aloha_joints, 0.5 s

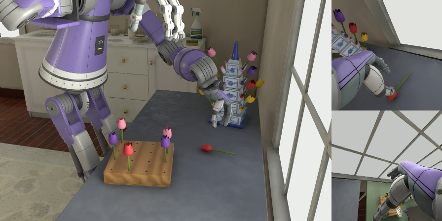R joints 105 64 -53 84 -115 92 -154, 538 -430 526, 0 0 -100, 97 -26 0, 96, tips 15 -12 123, 21 106 124, 4 106 125, -13 107 122. L joints 61 0 -51 65 5 -105 112, 532 39 130, 0 -15 -99, -32 -94 14, 37, tips 15 -21 124, 24 -72 125, 6 -73 125, -10 -41 66. Torso joints 495. Base. Camera 836 -944 622, -43 81 -40, 88 47 1
[1.067, -0.002, -0.897, 1.130, 0.088, -1.828, 1.961, 0.38, 0.015, -0.021, 0.124, 0.024, -0.072, 0.125, 0.006, -0.073, 0.125, -0.010, -0.041, 0.066, 1.828, 1.113, -0.919, 1.461, -2.006, 1.611, -2.683, 1.00, 0.015, -0.012, 0.123, 0.021, 0.106, 0.124, 0.004, 0.106, 0.125, -0.013, 0.107, 0.122, 0.495, 0.000, 0.000, 0.000]

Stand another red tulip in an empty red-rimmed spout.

[1.024, -0.025, -0.947, 1.012, 0.205, -1.836, 2.295, 0.38, 0.015, -0.021, 0.124, 0.024, -0.072, 0.125, 0.006, -0.072, 0.125, -0.010, -0.041, 0.067, 1.828, 1.113, -0.919, 1.460, -2.005, 1.610, -2.684, 1.00, 0.015, -0.012, 0.123, 0.021, 0.106, 0.124, 0.004, 0.106, 0.125, -0.013, 0.107, 0.122, 0.496, 0.000, 0.000, 0.000]
